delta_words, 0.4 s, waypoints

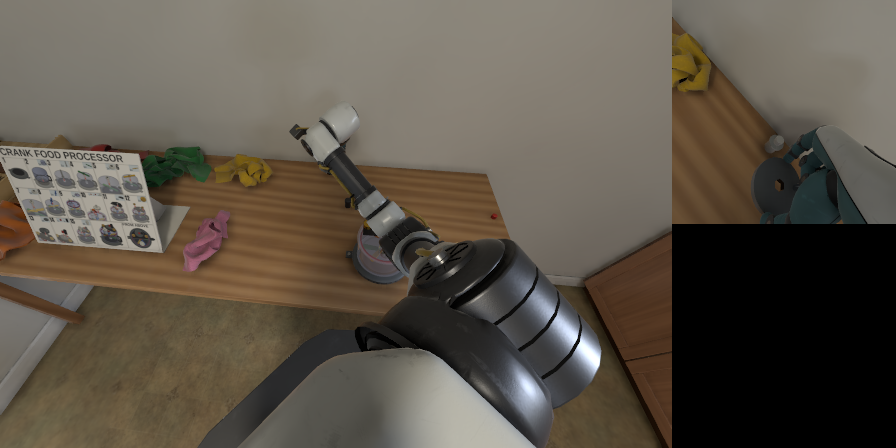R -22 514 630, 0 100 0, -16 0 99, 41, tips 15 10 124, 15 85 125, 6 45 63, -10 43 56, -22 42 51. Base. Head -43 53. Camera 690, 0 80 60, 100 0 0

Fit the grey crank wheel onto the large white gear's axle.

R up 1 near 1 tipaway 0 close 15t502515499i501485499m500499500r500500499l500500500 B430465478 E501500
